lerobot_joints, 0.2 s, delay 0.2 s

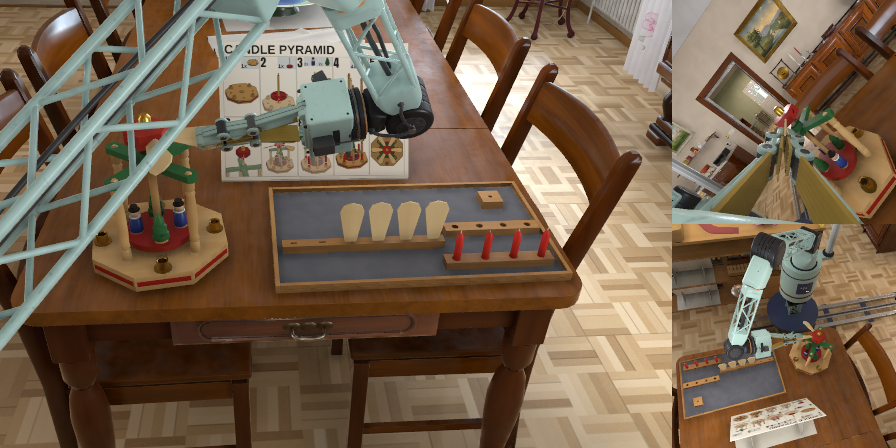R joints 42 55 85 48 109 86, 679 -265 1007, -4 99 -14, 55 -10 -83, 1. Torso joints 33. Base. Camera -358 -345 1544, 82 -11 -57, -11 -99 4
{"j1.pos": 42.2, "j2.pos": 55.5, "j3.pos": 85.4, "j4.pos": 48.4, "j5.pos": 108.9, "j6.pos": 85.5, "grip.pos": 1, "t1.pos": 33.4, "forward.pos": 0.0, "left.pos": 0.0, "turn_left.pos": 0.0}

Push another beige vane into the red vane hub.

{"j1.pos": 41.7, "j2.pos": 54.6, "j3.pos": 86.5, "j4.pos": 48.4, "j5.pos": 107.4, "j6.pos": 86.0, "grip.pos": 0, "t1.pos": 33.5, "forward.pos": 0.0, "left.pos": 0.0, "turn_left.pos": 0.0}
